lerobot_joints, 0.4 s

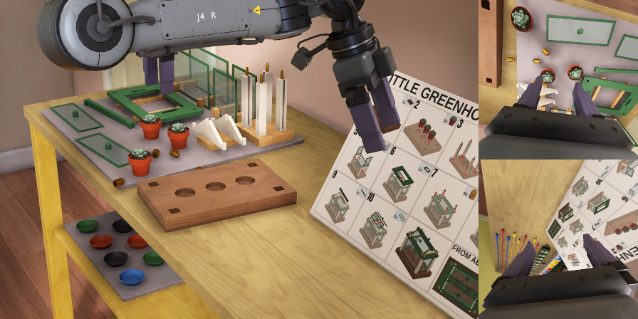R joints -13 20 -15 113 22 -81 34, 406 -304 262, 32 -21 -92, 56 83 0, 94. L joints -44 -2 12 115 -21 -71 29, 154 289 152, 0 0 -100, -34 94 0, 60. Torso joints 727. Base. Camera -25 -1263 688, 20 89 -42, 97 -22 0
{"right_j1.pos": -13.5, "right_j2.pos": 20.0, "right_j3.pos": -15.2, "right_j4.pos": 113.3, "right_j5.pos": 22.1, "right_j6.pos": -80.8, "right_j7.pos": 33.8, "right_grip.pos": 100, "left_j1.pos": -43.8, "left_j2.pos": -2.5, "left_j3.pos": 12.4, "left_j4.pos": 115.3, "left_j5.pos": -20.6, "left_j6.pos": -70.7, "left_j7.pos": 28.8, "left_grip.pos": 64, "t1.pos": 726.7, "forward.pos": 0.0, "left.pos": 0.0, "turn_left.pos": 0.0}

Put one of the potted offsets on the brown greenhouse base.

{"right_j1.pos": -13.6, "right_j2.pos": 20.2, "right_j3.pos": -15.5, "right_j4.pos": 113.4, "right_j5.pos": 22.3, "right_j6.pos": -80.8, "right_j7.pos": 34.0, "right_grip.pos": 100, "left_j1.pos": -44.0, "left_j2.pos": -2.5, "left_j3.pos": 12.7, "left_j4.pos": 115.4, "left_j5.pos": -20.8, "left_j6.pos": -70.6, "left_j7.pos": 28.7, "left_grip.pos": 64, "t1.pos": 726.6, "forward.pos": 26.4, "left.pos": -12.9, "turn_left.pos": -1.6}
